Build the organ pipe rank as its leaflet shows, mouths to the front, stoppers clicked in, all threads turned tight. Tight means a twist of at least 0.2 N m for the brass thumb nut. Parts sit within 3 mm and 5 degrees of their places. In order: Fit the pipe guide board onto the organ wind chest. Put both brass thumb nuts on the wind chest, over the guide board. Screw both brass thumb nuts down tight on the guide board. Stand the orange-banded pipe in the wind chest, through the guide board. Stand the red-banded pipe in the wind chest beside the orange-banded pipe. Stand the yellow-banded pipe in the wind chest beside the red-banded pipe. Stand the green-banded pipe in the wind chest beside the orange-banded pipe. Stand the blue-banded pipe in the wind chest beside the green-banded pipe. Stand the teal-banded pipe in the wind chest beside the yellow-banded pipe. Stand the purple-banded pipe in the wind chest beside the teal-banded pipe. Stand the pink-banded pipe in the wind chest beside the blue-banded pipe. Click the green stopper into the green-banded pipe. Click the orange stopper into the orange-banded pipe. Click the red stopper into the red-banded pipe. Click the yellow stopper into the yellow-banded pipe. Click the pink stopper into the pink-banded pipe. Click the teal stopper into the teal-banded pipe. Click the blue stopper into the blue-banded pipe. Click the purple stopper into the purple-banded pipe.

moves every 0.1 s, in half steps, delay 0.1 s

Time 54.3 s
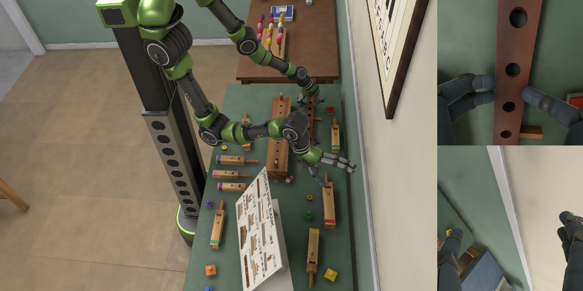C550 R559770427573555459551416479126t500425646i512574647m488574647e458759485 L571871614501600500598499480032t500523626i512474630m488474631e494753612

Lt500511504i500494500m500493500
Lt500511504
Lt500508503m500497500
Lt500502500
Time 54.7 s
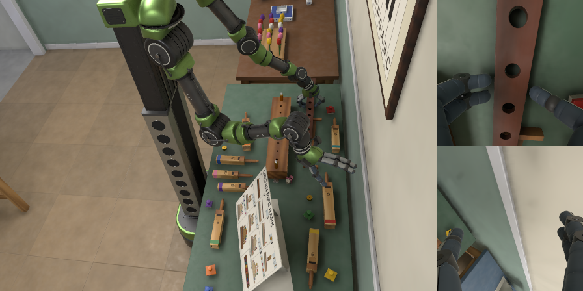C550 R559770427573555459551416479126t500425646i512574647m488574647e458759485 L571872614500600500598500480048t500534630i512469630m488468631e494753611

Lt500498499
hold
hold
hold
L498500500498500502500
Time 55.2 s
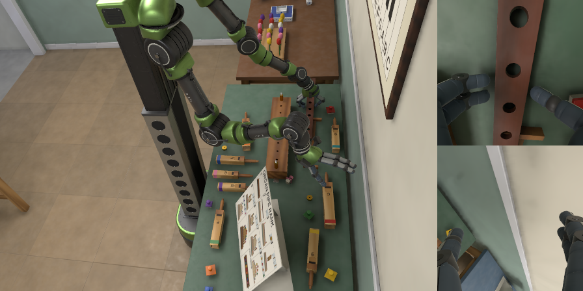C550 R559770427573555459551416479126t500425646i512574647m488574647e458759485 L571872613500600500598500479048t500533629i512468630m488468631e494753611

L498504500495500505500
L498504500493500505500
Le564460510
hold
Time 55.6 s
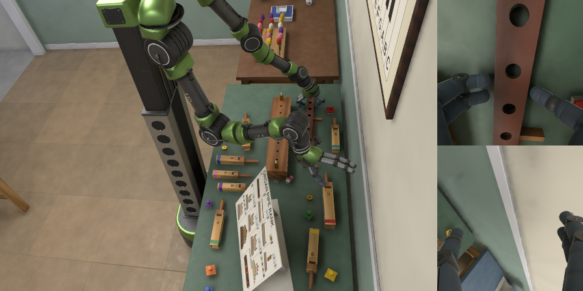C550 R559770427573555459551416479126t500425646i512574647m488574647e458759485 L571873613498600497598501479048t500533629i512468630m488468631e500750612

hold
L496496501500500502500
Lt500496500i500504500m500504500
Lt500495500i500505500m500505500
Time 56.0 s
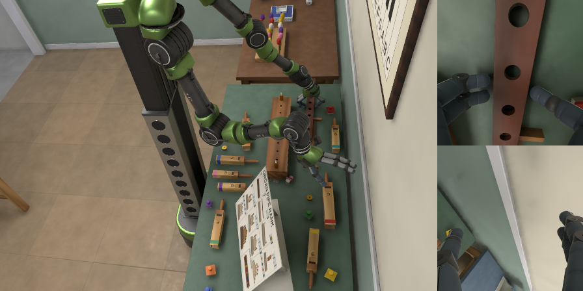C550 R559770427573555459551416479126t500425646i512574647m488574647e458759485 L571873613497600496598502479048t500533629i512468630m488468631e505747613

Lm500505500
Lt500495500i500505500m500505500
Lt500498500i500502500m500502500
Lt500496498i500503499m500503499
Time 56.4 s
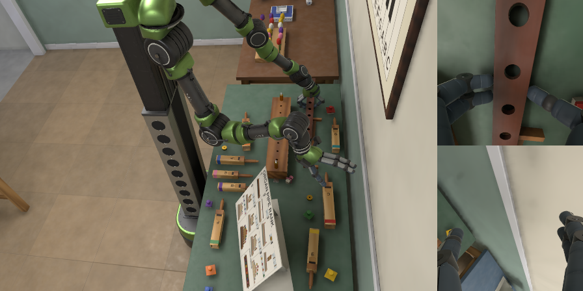C550 R559770427573555459551416479126t500425646i512574647m488574647e458759485 L571873613497600497598503480038t500528629i512473630m488473631e505746613

Lt500489495i500507497m500508497
Lt500483491i500512495m500512495
L498496500i500512495m500512495
L500492498498500498500t500484492i500514495m500514494e471520497
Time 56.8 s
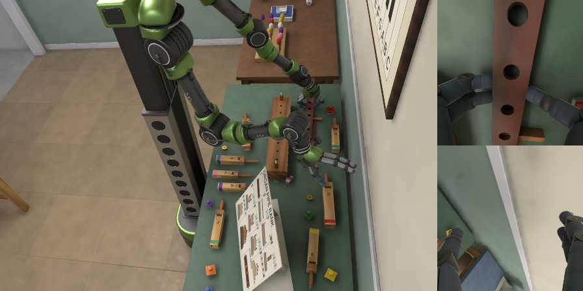C550 R559770427573555459551416479126t500425646i512574647m488574647e458759485 L571873613497600497598503480034t500525628i512474630m488474630e505746613

L500486498500500498500e442538493
L496480501502500498500t500485493
L494472503506500499500
L494468501508500499500
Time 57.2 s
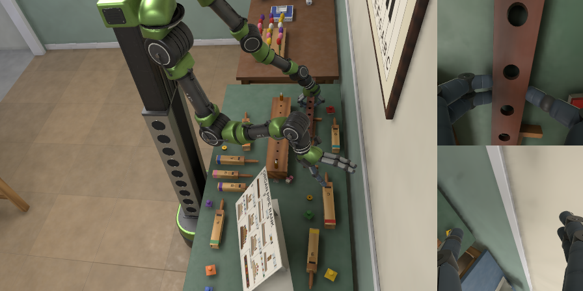C550 R559770427573555459551416479126t500425646i512574647m488574647e458759485 L571871613497600497598502479034t500525628i512474630m488474630e498751612

L496468501510498496500
L498478500
L498488500
hold
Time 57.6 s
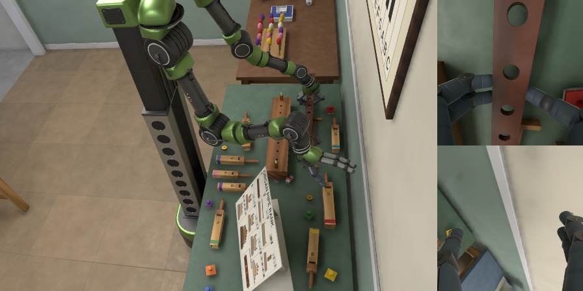C550 R559770427573555459551416479126t500425646i512574647m488574647e458759485 L571867613499600501598501480034t500525628i512474630m488474630e487756610

hold
hold
hold
L493484497499514506500t500486494
L489470492496528513500
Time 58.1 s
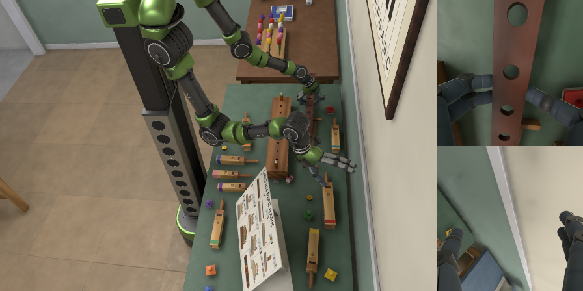C550 R559770427573555459551416479126t500425646i512574647m488574647e458759485 L571867613499600501598501480034t500525628i512474630m488474630e487756610

L482456487495542517500
L475452484493550519500
L467450483495558519500
L459450482497566519500
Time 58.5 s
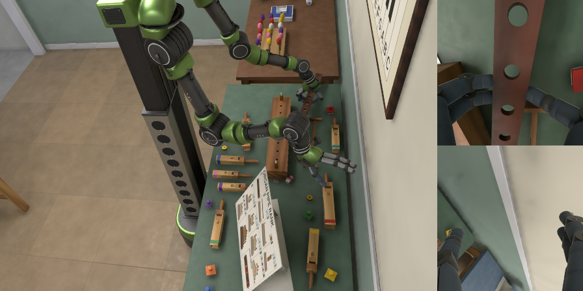C550 R559770427573555459551416479126t500425646i512574647m488574647e458759485 L567859611488599500588511453034t500525628i512474630m488474630e484758611

L450454482499572518500
L446460480501574516500t500486494i500512495m500512495
L446466480502574514500
L446474480504574512500
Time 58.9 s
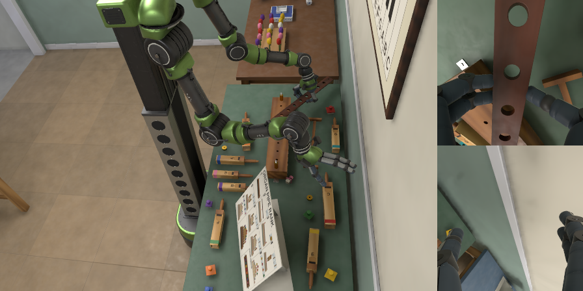C550 R559770427573555459551416479126t500425646i512574647m488574647e458759485 L560853608481598506564517425034t500526628i512474630m488474630e481759610

L450478480506574511500
L456480479506574509500
L462482478506572509500
L468484477505572507500
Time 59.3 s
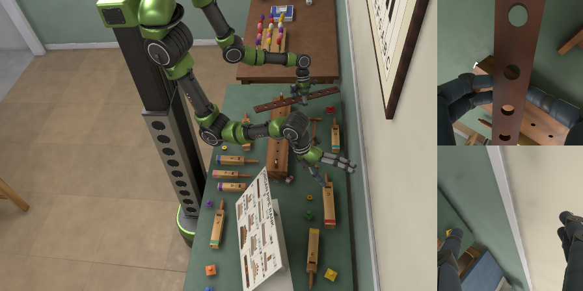C550 R559770427573555459551416479126t500425646i512574647m488574647e458759485 L552849605481596518525523406034t500526628i512474630m488474630e477760608

L474484476505574505500
L476486476505574505500
L482488475505574503500
L486490474505574503500
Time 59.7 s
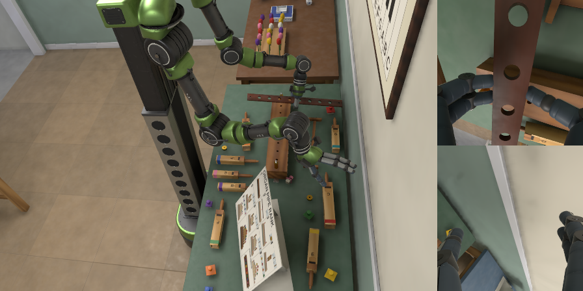C550 R559770427573555459551416479126t500425646i512574647m488574647e458759485 L548847601488595528483526405034t500526628i512474630m488474630e475760606

L488490474504574501500
L492490475502574502500
L494490475500574500500
L496490476500574500500
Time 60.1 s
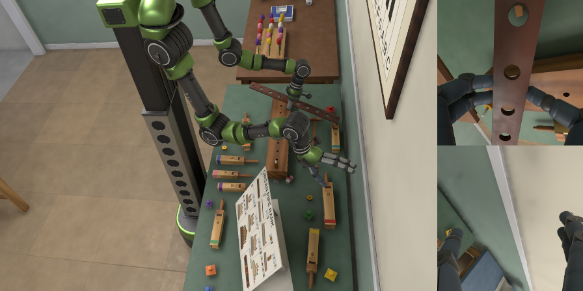C550 R559770427573555459551416479126t500425646i512574647m488574647e458759485 L546845597501595533444528422034t500526628i512474630m488474630e474761604

L496490476498572498500
L496492476498572498500
L494492477498572498500
L495492479498574500500
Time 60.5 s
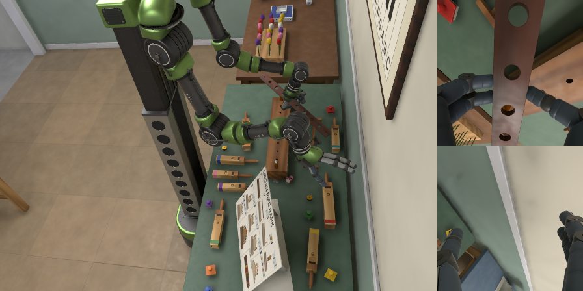C550 R559770427573555459551416479126t500425646i512574647m488574647e458759485 L546844592517595527414528457034t500526628i512474630m488474630e471761603

L495492479496574501500
L492492477496574501500
L490494477496574501500
L488494478496574501500
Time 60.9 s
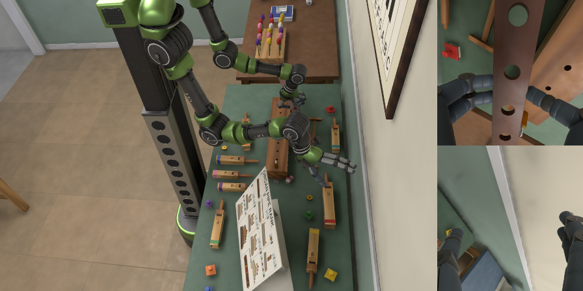C550 R559770427573555459551416479126t500425646i512574647m488574647e458759485 L545843588526595515404527497034t500526628i512474630m488474630e467762602

L489494480498574500500
L487496480498574500500
L487498482500574502500
L485498482500574502500
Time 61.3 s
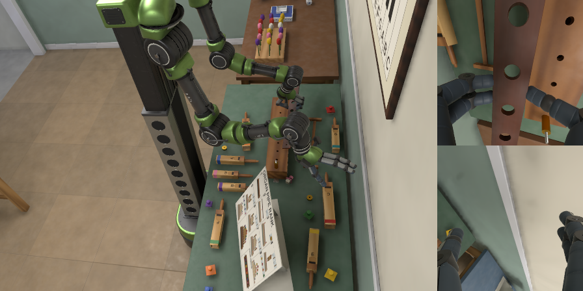C550 R559770427573555459551416479126t500425646i512574647m488574647e458759485 L544842584529596503409527532034t500526628i512474630m488474630e464762603

L485498482502574502500
L483498484505574503500
L483500484505574503500
L483500484505574503500
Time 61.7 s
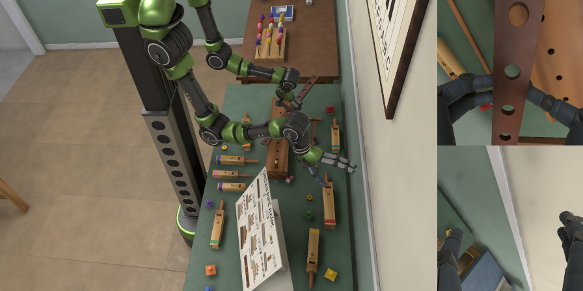C550 R559770427573555459551416479126t500425646i512574647m488574647e458759485 L542842581527596492431525568034t500526628i512474630m488474630e461763603

L481500485505574503500
L481500485507574503500
L481500485506574501500
L481500485506574501500
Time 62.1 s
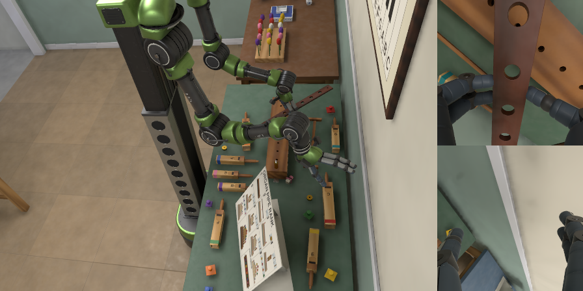C550 R559770427573555459551416479126t500425646i512574647m488574647e458759485 L539843578519597485466521592034t500526628i512474630m488474630e458763604

L481500485506574501500
L483500484508574501500
L483500482508574501500
L481500483508574501500
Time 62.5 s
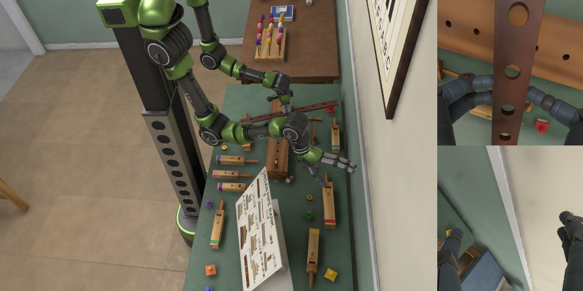C550 R559770427573555459551416479126t500425646i512574647m488574647e458759485 L536843575511598482508517598034t500526628i512474630m488474630e454763606

L481500483508574501500
L481500483508574501500
L481500483508574501500
L483500482508572501500
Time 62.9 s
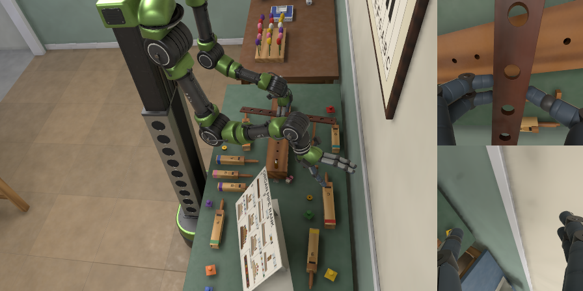C550 R559770427573555459551416479126t500425646i512574647m488574647e458759485 L533843571502599485554512583034t500526628i512474630m488474630e450764608

L481500481508572501500
L481500481508572499500
L481500481508574499500
L481500481508574499500
